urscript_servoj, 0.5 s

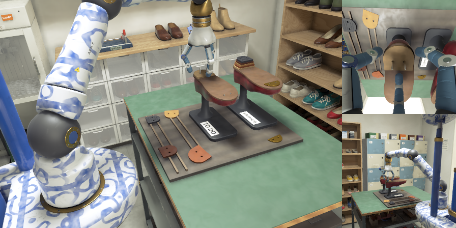R joints -47 39 -35 67 22 80 44, 545 256 202, 0 0 -100, 88 -48 0, 69, tips 0 -43 147, 36 21 147, -36 21 146. Torso joints 530. Base. Camera 153 -591 566, 26 83 -50, 94 -34 -7
servoj([-0.8279, 0.6794, -0.6146, 1.1660, 0.3779, 1.4020, 0.7635])
rq_move(132)
set_thumb([0.000, -0.043, 0.147])
set_index([0.036, 0.021, 0.147])
set_middle([-0.036, 0.021, 0.146])
set_torso([0.530])
set_base([0.000, 0.000, 0.0000])

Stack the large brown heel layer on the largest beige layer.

servoj([-0.8229, 0.6459, -0.6129, 1.1574, 0.3621, 1.4348, 0.7349])
rq_move(129)
set_index([0.038, 0.022, 0.146])
set_middle([-0.037, 0.021, 0.147])
